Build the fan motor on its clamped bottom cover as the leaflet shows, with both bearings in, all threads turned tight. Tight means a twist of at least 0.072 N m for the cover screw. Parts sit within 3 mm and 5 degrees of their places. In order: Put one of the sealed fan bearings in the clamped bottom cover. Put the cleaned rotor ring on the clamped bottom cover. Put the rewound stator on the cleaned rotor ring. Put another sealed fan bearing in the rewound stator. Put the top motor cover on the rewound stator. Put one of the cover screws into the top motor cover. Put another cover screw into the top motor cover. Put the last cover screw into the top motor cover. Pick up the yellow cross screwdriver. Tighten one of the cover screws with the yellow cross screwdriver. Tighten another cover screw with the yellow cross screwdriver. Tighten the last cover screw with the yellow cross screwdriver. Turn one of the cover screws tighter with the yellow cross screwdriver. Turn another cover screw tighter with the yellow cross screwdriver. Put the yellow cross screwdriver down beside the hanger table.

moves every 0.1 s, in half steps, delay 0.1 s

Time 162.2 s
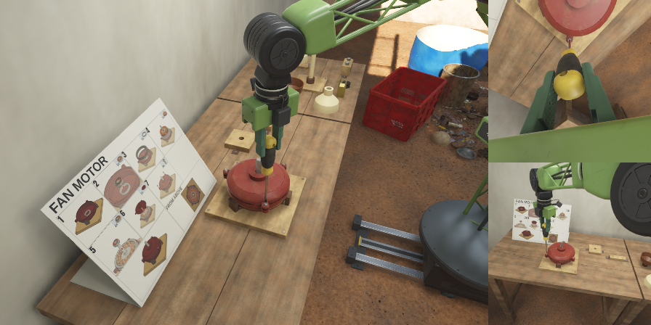C541 R514625397500600500579500562032e621539435

R500500500500418500500
R500500500500418500500
R500500500500418500500
R500500500500418498500
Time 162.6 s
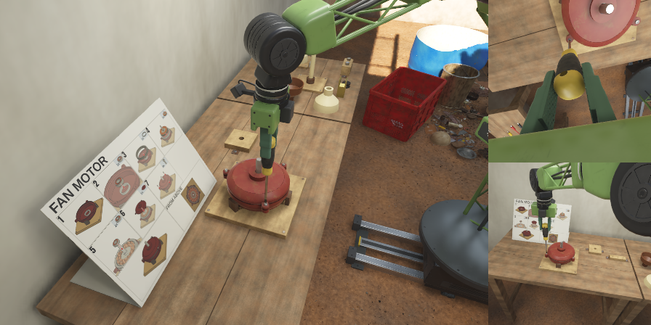C541 R514625397500600500529500596032e621539435

R500498500500418498500
R500500500500418500500
R500500502500418500500
R500500500500418500500
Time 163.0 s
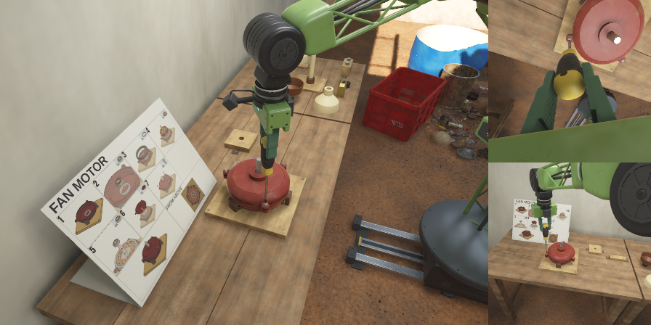C541 R514625397501600500468500595032e620539435

R500500500500418500500
R502498500500418500500
R500498500500418500500
R500500500500418500500
